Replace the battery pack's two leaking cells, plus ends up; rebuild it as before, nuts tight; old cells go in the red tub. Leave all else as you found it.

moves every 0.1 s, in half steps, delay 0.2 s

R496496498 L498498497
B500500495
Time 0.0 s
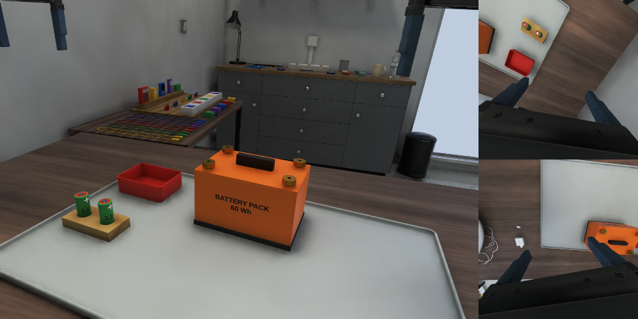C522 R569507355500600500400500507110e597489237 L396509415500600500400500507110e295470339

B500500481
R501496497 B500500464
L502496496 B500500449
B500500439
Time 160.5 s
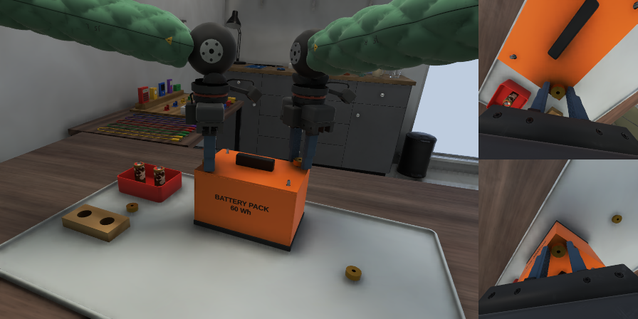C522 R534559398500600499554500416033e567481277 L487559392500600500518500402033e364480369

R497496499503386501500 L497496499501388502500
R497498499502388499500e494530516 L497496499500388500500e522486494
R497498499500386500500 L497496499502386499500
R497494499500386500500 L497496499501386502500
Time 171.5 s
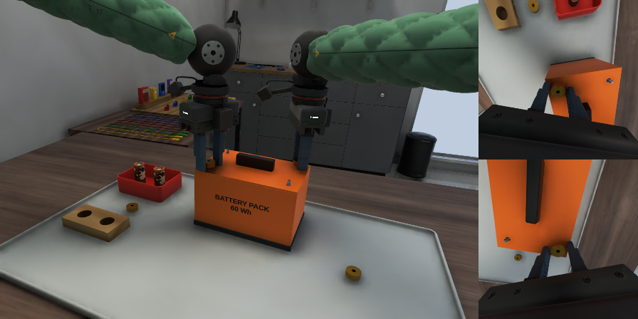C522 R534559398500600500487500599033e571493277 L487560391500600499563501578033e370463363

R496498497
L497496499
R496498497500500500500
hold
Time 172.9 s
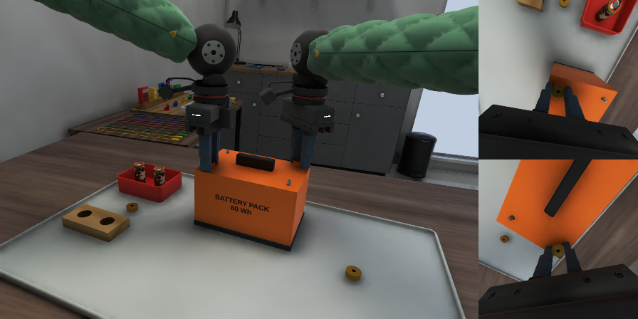C522 R534559398500600500458500591023e571493277 L487560391500600499537501593024e371460361

R497498499500612500500 L497496499499612498500
R497498499500614500500 L497496499499614498500
R497498499500616500500 L497496499499616498500
R497498499498614501500e484496518 L497496499499614498500e505546515
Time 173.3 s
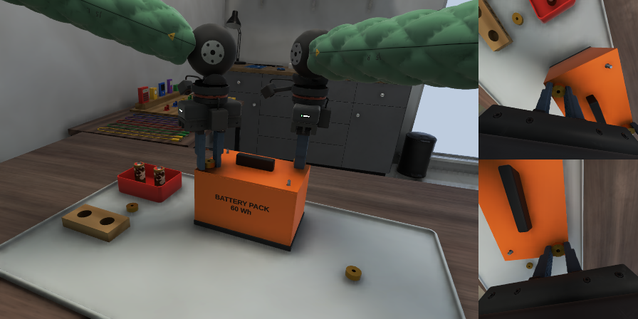C522 R534559398500600500537500593023e571491277 L487560391499600499593501537023e368467364

R497498499498614501500 L500496500499612498500
R497498499499616498500 L500496500499614498500
R497498499499614498500 L500496500499614498500
R498498501500614500500e483494519 L500496500499614498500e507538510
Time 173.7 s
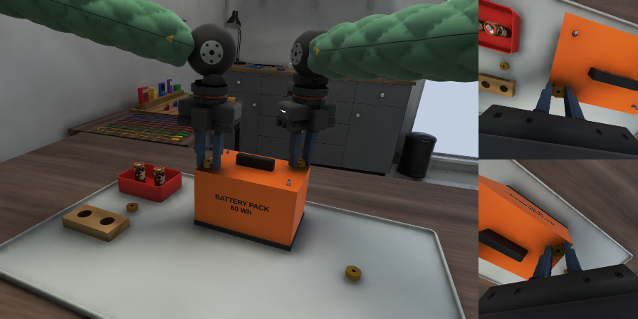C522 R534559398499600500594501535023e570488277 L487560391499600500590501456023e366474367

R498498501500612500500 L499496498499614498500
R498498501500614500500 L499496498499614498500
R498498501500612500500 L499496498497612499500
R500498500499612498500e481492520 L499496498497612499500e509534509
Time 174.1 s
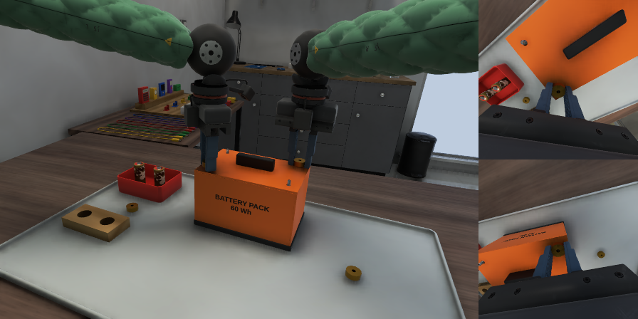C522 R534559398499600500589500454023e569484277 L487560392499600500527501404023e364480369

R500498500499614498500 L501496497497614499500
R500498500499616498500 L499498498497616499500
R499498498499614498500e478490519 L499498498497614499500e510534506
R499498498499614498500 L499498498497614499500
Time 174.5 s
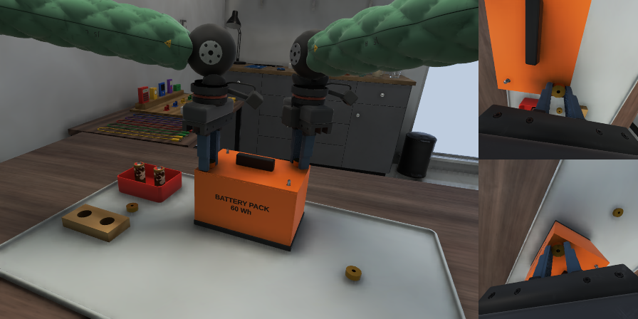C522 R534559398499600500535500406023e567480277 L487560392499600500456500410023e363485370

R499498498499608498510 L498498496497608499510
R499498498497570499500 L498498496497570499500
R499498498498522501500 L498496496498520501500
R499496498500462500500 L499496498500460500500e515500499
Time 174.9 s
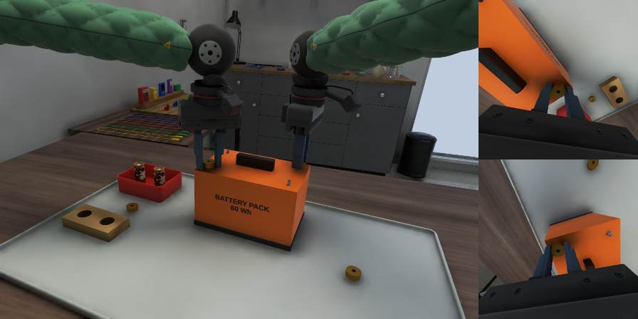C522 R534559398499600500450500413025e565476277 L487560392500600500403500477033e363489371

R499494498502412499500 L499496498500414500500
R498496496502390499500 L499496498500390500500
R496498497500386500500e497534517 L496498497500384500500e516494497
R497498499500388500500 L497498499500388500500
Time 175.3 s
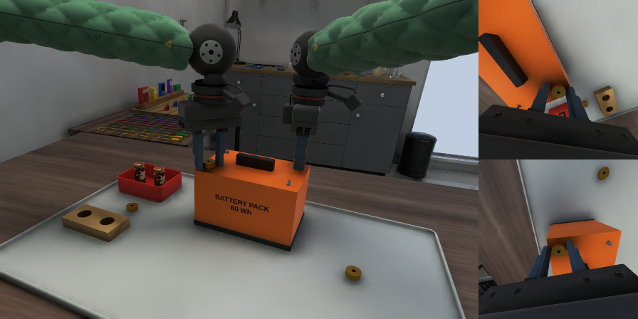C522 R534559398499600500485500401033e566477277 L487559392499600499418499443033e363488371

R497494499500386500500 L497496499501388502500
R499496498500384500500 L497496499501384502500e518488496
R497498499500388500500 L498496496502386499500
R497496499503386501500 L497496499502386499500
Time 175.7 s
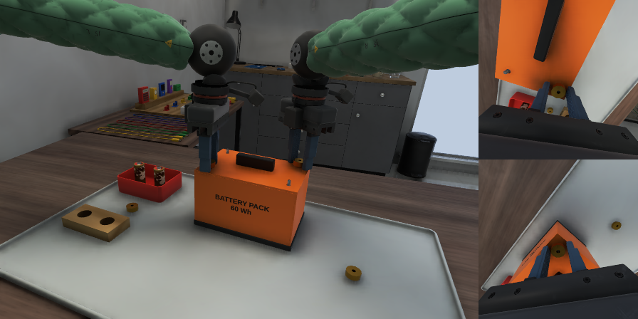C522 R534559398500600499563500422033e568482277 L487560392499600499486499401033e364484370

R496498497500388500500e494528516 L497498499501388502500
R497496499500386500500 L499498498501386502500e523484493
R497496499500384500500 L499496498500386500500
R499496498501386502500 L496496500500388500500
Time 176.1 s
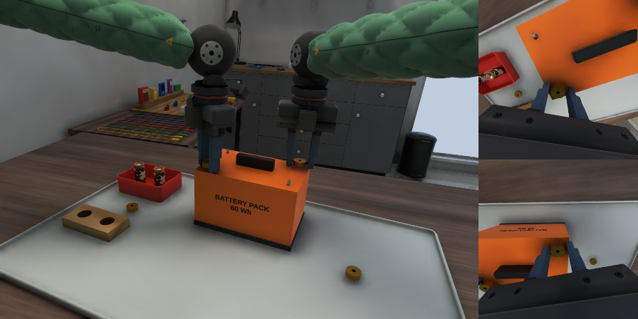C522 R534560398500600499600500494033e569486277 L487560391499600499565500424033e365479369

R497498499501386502500e494530516 L497496499500386500500
R497496499502386499500 L497496499503384501500
R497496499502388499500 L496496497501386502500e526478490
R496496497500386500500 L497496499500386500500
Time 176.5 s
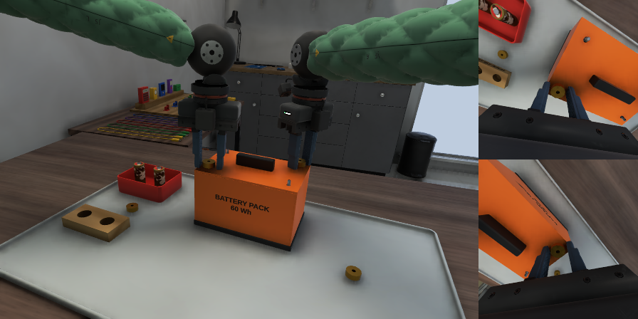C522 R534560398499600499578501562033e570489277 L487560392500600499599500486033e366473367

R499496498500386500500e491522518 L499496498500388500500
R499498498500384500500 L497498499501386502500
R497496499500394500481 L497496499501394502481
R497496499500430500500 L497496499500430500500
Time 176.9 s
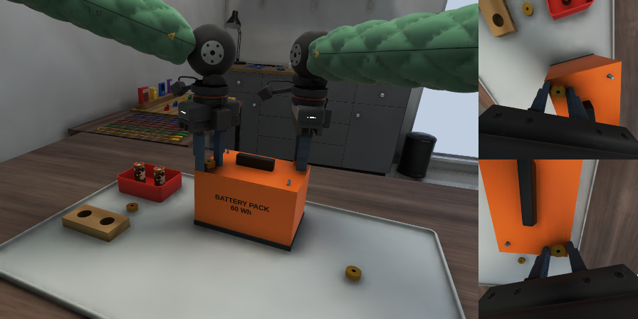C522 R534560398500600500496500600033e571492277 L487560392500600499570501571033e369466364

R497496499500480500500 L497496499500478500500
R497498499500538500500 L496498500500538500500
R497498499500586500500e487498515 L497498499500588500500e501542517
R496498497500612500500 L497498499499612498500
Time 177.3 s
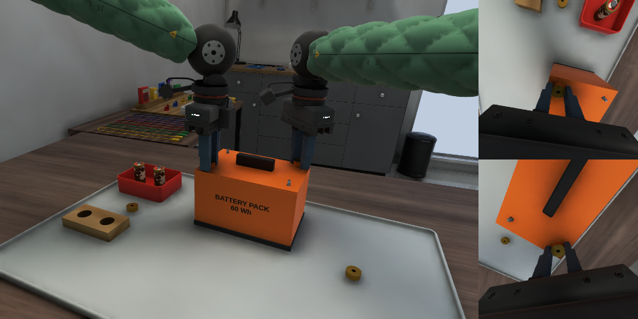C522 R534560398500600500460500592024e571494277 L487560392499600499539501592023e371461362

R497498499499614498500 L497498499499614498500
R497498499499612498500 L497498499499612498500
R497498499500612500500e484496517 L497498499499612498500e503544516
R497498499500614500500 L499498498499614498500
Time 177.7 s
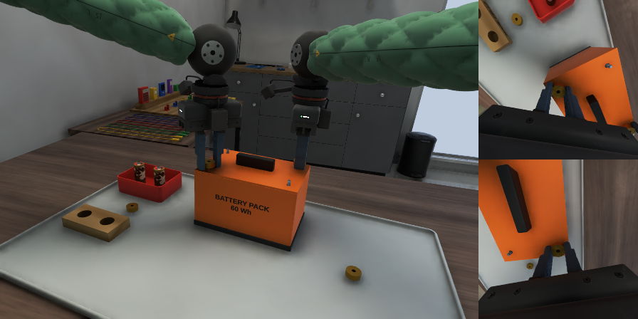C522 R534560398500600500537500593023e571492277 L487560392499600499593501537023e368468365

R497498499500616500500 L499498498499614498500
R498498501500614500500 L499498498499612498500
R498498501500614500500e483494519 L499498498499614498500
R498498501500598500500 L499498498497600499500e509536509
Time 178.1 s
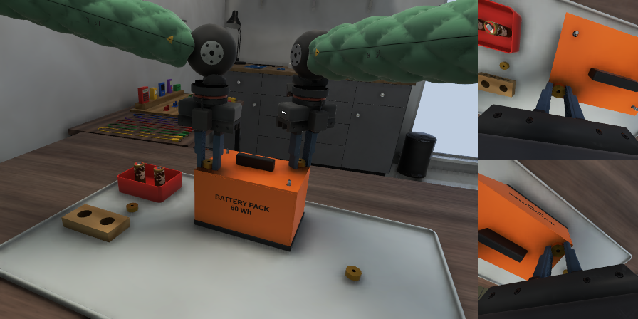C522 R534560398500600500594500535023e570489277 L487560392499600500590501456023e366474367

R498498501500588500500 L499498498497588499500
R498498501500584500500 L499498498497582499500
R498498501500582500500 L499498498499582498500
R498498501500582500500 L499498498499582498500
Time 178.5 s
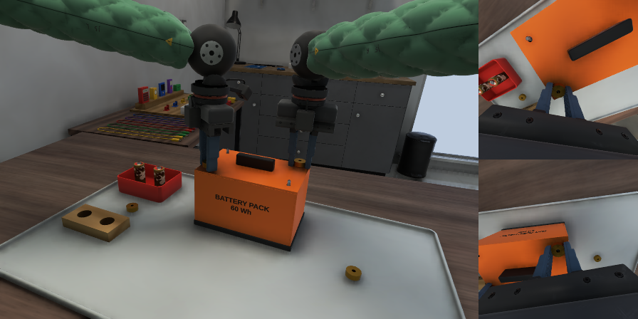C522 R534560398500600500594500466023e569485277 L487560392499600500539501408023e365479369

R498498501499582498500 L499498498497580499500e510530506
R500498500499584498500 L499498498497582499500
R500496500500580500500e483496519 L499498498497578499500
R496496497500472500500 L497498499500470500500
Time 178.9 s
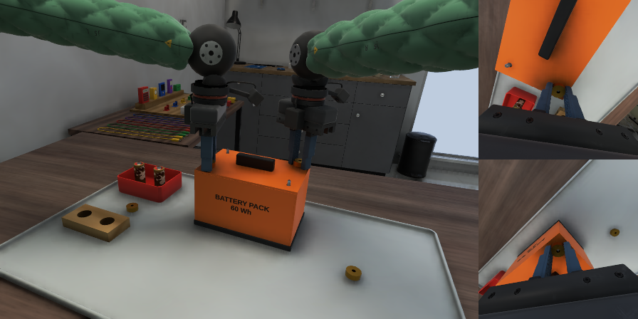C522 R534560398500600500559500419023e568483277 L487560392499600500481500402023e364483370

R496496497
hold
hold
hold
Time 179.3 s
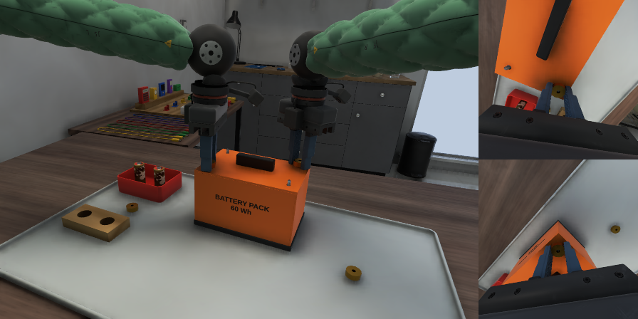C522 R534560398500600499562500421023e568482277 L487560392499600500486500401023e363484370

L497498499502528499500
L499498498502556499500
L499498498501568497500e509522505
L499496498499566498500
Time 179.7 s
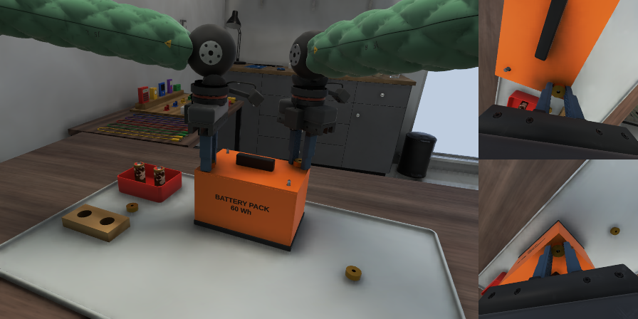C522 R534560398500600500562500422023e568482277 L487560392499600500473500404023e363485370

L499496498500568500500
L499496498500568500500
R497496499500500500500 L497496499500486500500
hold
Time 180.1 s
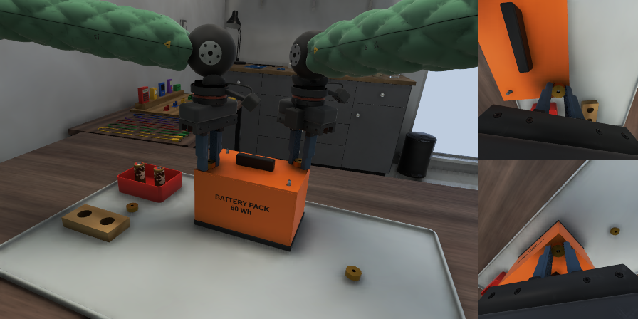C522 R534560398500600500563500422023e568482277 L487560392499600500431500427023e363487371

hold
hold
hold
R499496498502500499517 L497496499499496498517
R499494498 L497494499
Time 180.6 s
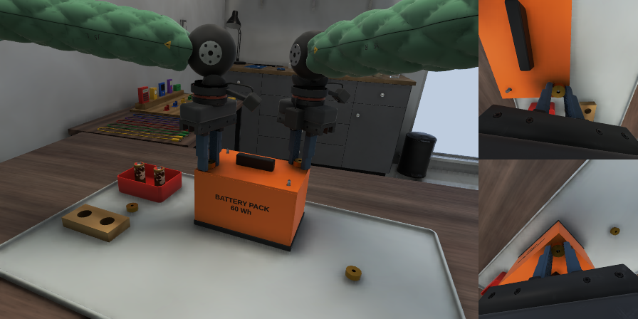C522 R534560398500600499562500422023e568482277 L487560392499600500440500420023e363487371

R498476496 L497478499
R500456491500496500500 L493460499500496500500e510490498
R507452477500486500500 L480462500500484500500e494484496
R517466457500474500500 L463476502500470500500e479492499
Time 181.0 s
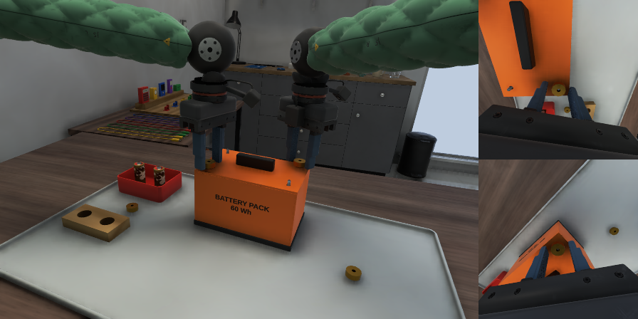C522 R534557398500600500563500422040e568482276 L487557392500600500441500419040e362487371

R529488431500456500500 L442500508500450500500
R538506413500440500500 L426520513500430500500
R543524404500426500500 L415538516500416500500
R542538402499420498500e551532429 L410550516500406500500
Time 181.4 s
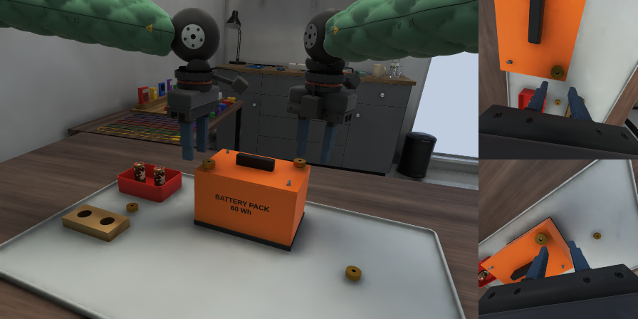C522 R539552387500600500580500440040e574479268 L478555393500600500465500406040e356482370

R539552409499418498500 L409558514500402500500
R534560418498418501500 L416560513500404500500e444520498
R530574428498418501500 L422564513500406500500e453522498
R527580441500420500500 L430564511500406500500e462522498
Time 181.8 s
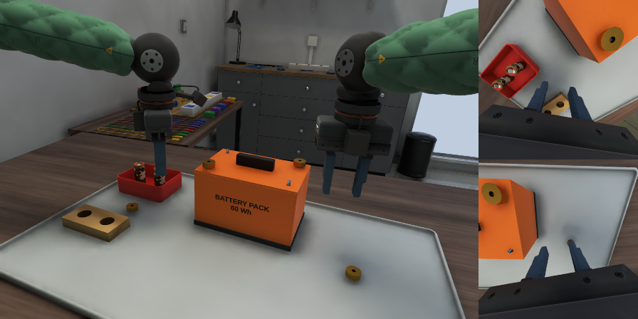C522 R548562367500600501600500494040e586485250 L460566396500600500533500406040e340485370

R519578456500428500500 L442564508500414500500
R510568473500442500500 L457554507500432500500
R504556485499460498500 L470546503500452500500
R500544491499476498500 L481536502500470500500
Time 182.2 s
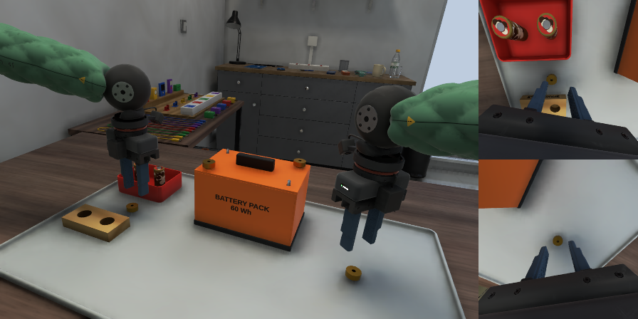C522 R553578356500600501588500548040e593494239 L446580399500600500583500445040e329488368

R498522496500488500500 L491520500500486500500
hold
hold
hold
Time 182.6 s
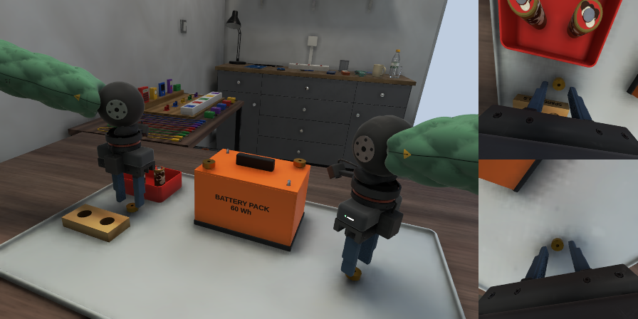C522 R554587355500600500579500561040e594499238 L443587399500600500592500462040e326491369

hold
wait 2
L498498501
hold
L497498499
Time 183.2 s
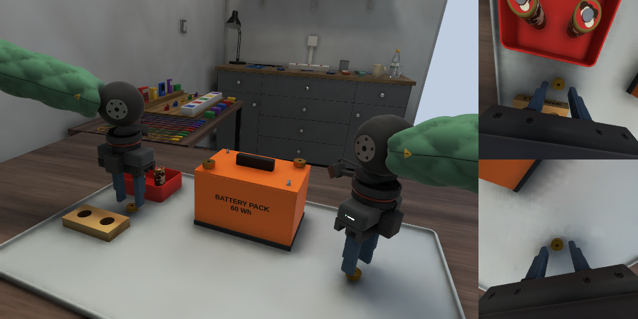C522 R554587355500600500579500561040e594499238 L443587399500600500592500462040e326491369

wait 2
R496498500 L498500501
R495502498e493502519 L501504502
R495506498 L501506502
R496506500 L498508501
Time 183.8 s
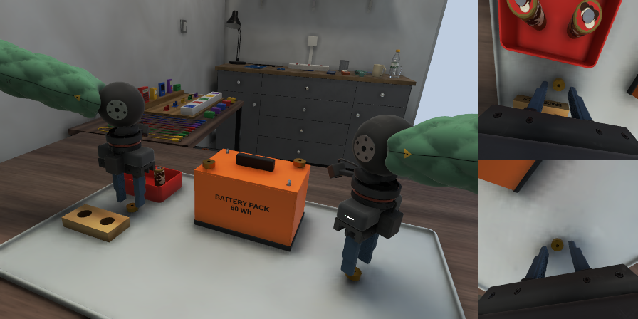C522 R553587355500600500579500561040e594499238 L443587400500600500592500462040e326491369

R497508499 L497508499
R497508499 L497508499
R497508499 L497508499
R497510499 L497510499
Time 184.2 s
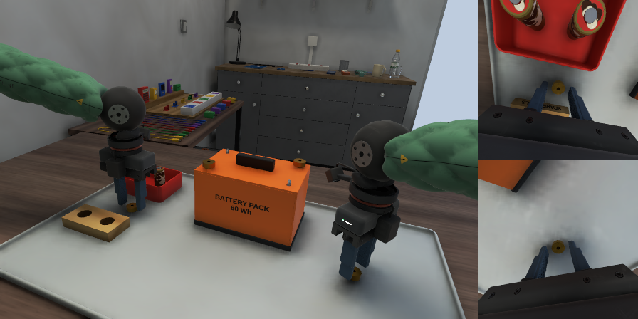C522 R553589355500600500579500561040e594499239 L444589400500600500592500461040e327493369

R499508498 L499508498
R498504496 L499504498
hold
hold
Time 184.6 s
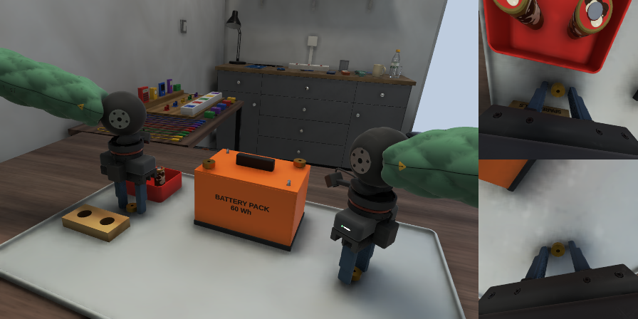C522 R553591355500600500579500561040e594500239 L444592400500600500592500461040e328494369

R497496499500500500474 L497496499500500500474
hold
L497498499
hold
hold
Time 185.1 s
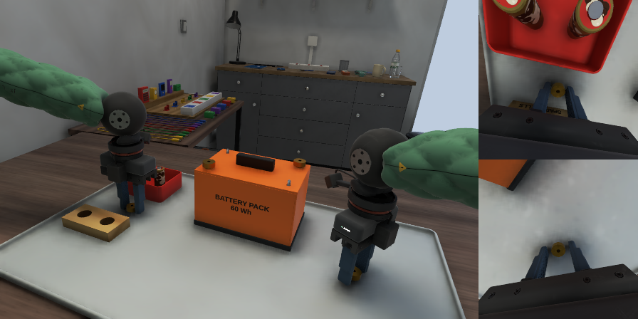C522 R553592355500600500579500561039e594501239 L444592400500600500592500462024e328494369

hold
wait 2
R497472499 L500474500500496500500
R497446499500498500500 L507450501500488500500e518480500
R493416503500490500500 L525426506500474500500
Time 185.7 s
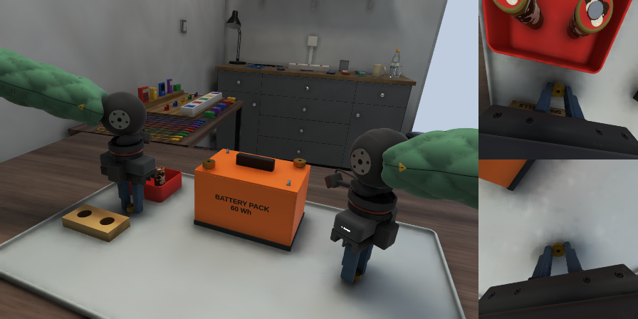C522 R553591355500600500579500561024e594501239 L444592400500600500592500462023e328494369

R488402508500478500500e491468513 L543416511500460500500
R474394519500454500500e484464527 L562414515500440500500
R460400528500430500500e477466544 L572420517500424500500
R442408541500412500500 L583426521500414500500
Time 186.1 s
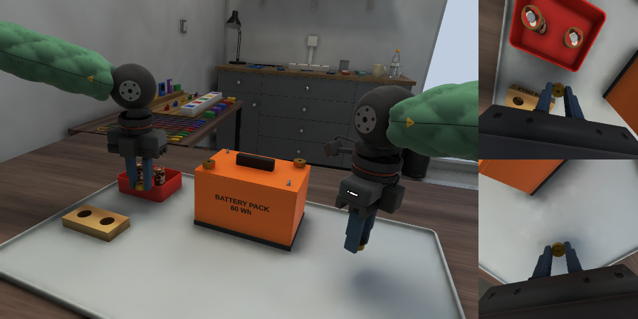C522 R551574356500600500571500570024e593495238 L451576402500600500599500484023e331487369

R433422550500404500500 L586432523500412500500
R426438555499398498500 L591436523502410499500e609472497
R426454553499398498500 L593442523502408499500e614474493
R431474546500406500500 L590450522502408499500
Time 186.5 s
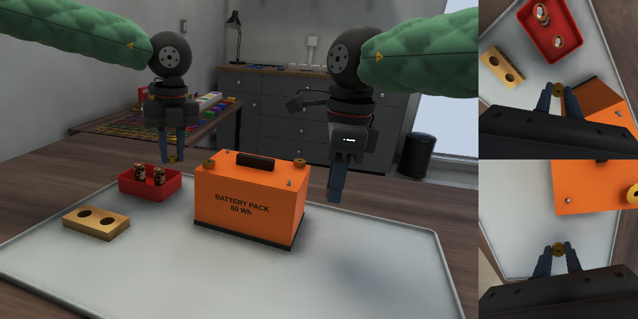C522 R540557365500600500515500599024e589488246 L468562407500600499590501544023e348479369

R444490540501418502500e467512562 L583462521500412500500
R460506528501438502500e473512550 L575476518500424500500
R475512516502462499500e483518535 L560490514502438499500
R486508507502480499500e490520525 L539506508502456499500
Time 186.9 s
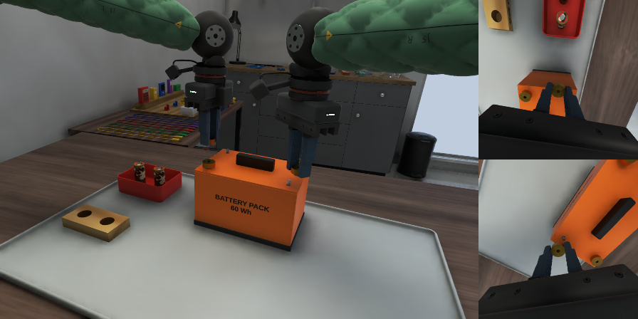C522 R527553375499600500452500588024e582487259 L488553412500600499544501590023e369472366

Re492512517 L521514503502474499500
L507512501499488498500
hold
hold
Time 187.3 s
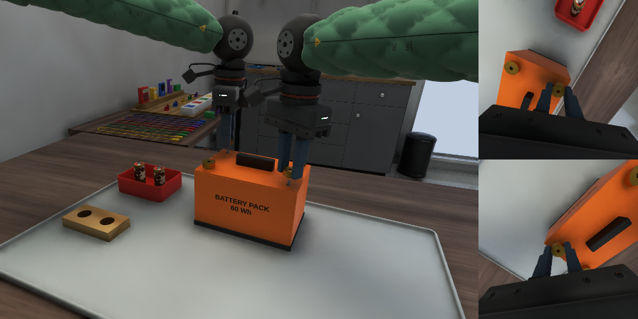C522 R525555377500600500441500581024e580488262 L495555413500600500518500598023e380472364

hold
R499498498
hold
hold
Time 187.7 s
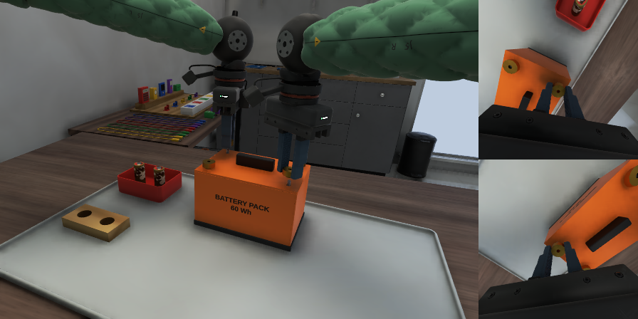C522 R525555376500600500441500581024e580488262 L496555414500600499516501599023e380473365

R496498497
L496496497
hold
hold
hold
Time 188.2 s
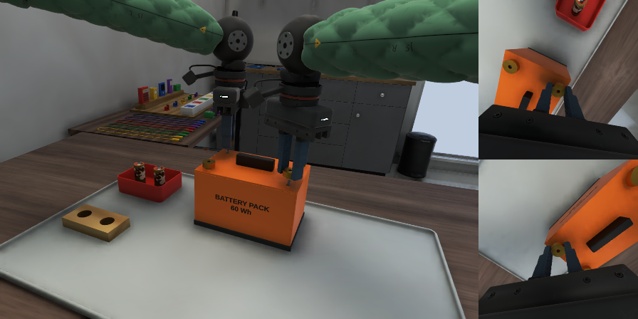C522 R525555376500600500441500581024e580488262 L496555414500600499517501599023e380473365

L497498499
R499498498 L497498499503500501500
R499500498499500498500 L497500499
R497504499 L499504498
R496506500 L497508499
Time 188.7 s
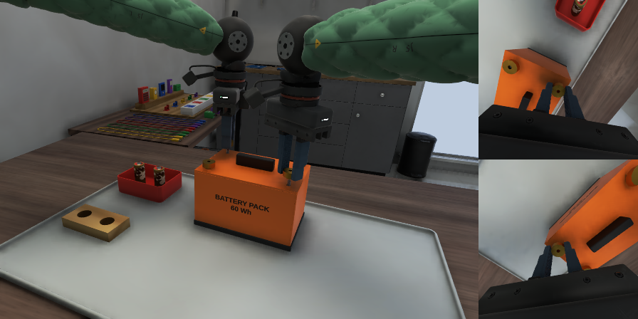C522 R525555376500600500441500581024e580488262 L496556414500600500517500599023e380473365

R497508499 L497510499
R499508498 L497508499
R499506498 L496506497
R497502499
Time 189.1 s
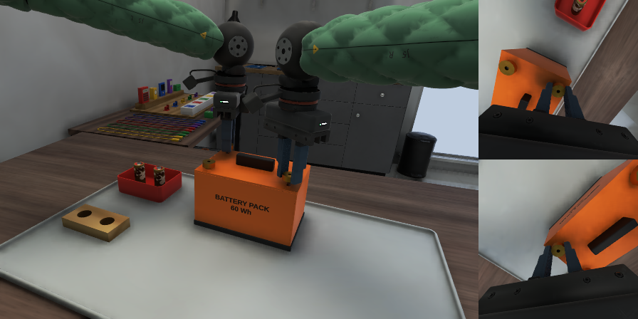C522 R525558376500600500441500581024e580489263 L496558414500600500517500599023e381473365

hold
hold
R497498499500524500500 L497498499500546500500
R497498499500548500500 L497498499500592500500
R497498499500556500500 L497498499500612500500
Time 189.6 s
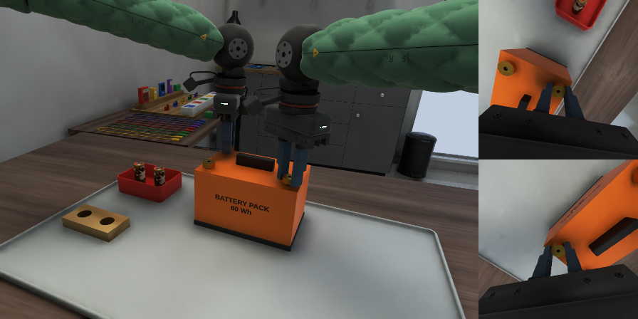C522 R525558376500600500442500582024e580489263 L496559413500600500520500598023e381474365

R497498499500560500500e491498513 L497498499500614500500
R497498499500580500500 L497498499500614500500
R497498499500600500500 L497498499500614500500e514536507
R497498499500612500500 L497498499500614500500
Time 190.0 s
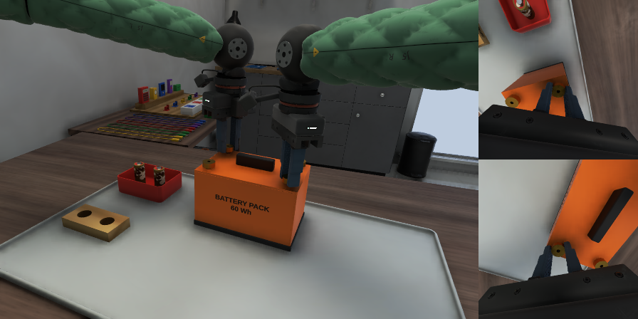C522 R525558376500600500483500598024e580488263 L496559413500600500585500553023e379479367

R497498499502614499500e489492514 L497498499500614500500
R496498497500614500500 L497498499500614500500
R496498497500616500500e489490514 L497498499500616500500
R496498497500614500500 L497498499500614500500
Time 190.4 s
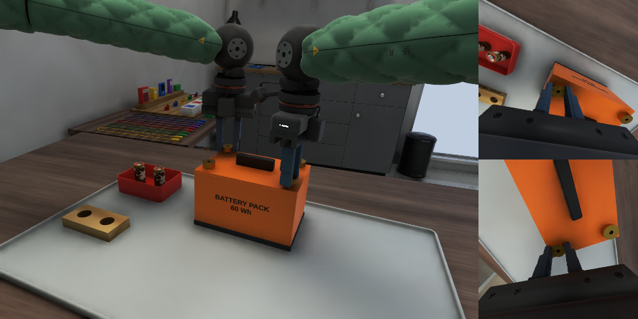C522 R525558376500600500550500587024e579485263 L496559413500600500599500484023e378484368

R496498497500616500500 L497498499500616500500
R496498497499612498500e485488516 L497498499501612502500
R496498497499612498500 L497498499501612502500e518524500
R496498497500612500500 L497498499500612500500
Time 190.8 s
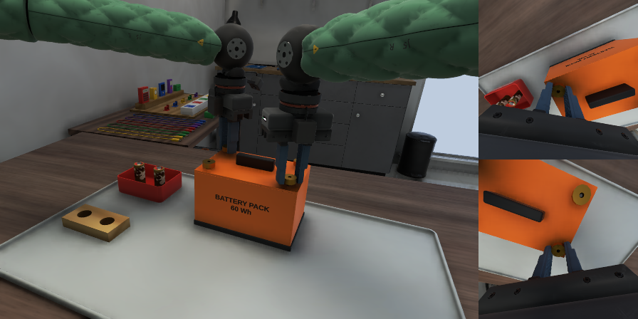C522 R525558376500600500600500510024e578482263 L496559413500600500544500410023e377488369

R496498497500612500500 L497500499500612500500
R496498497500616500500e484488518 L497500499500616500500
R496498497500616500500 L497500499500616500500
R496498497500612500500 L497500499500612500500
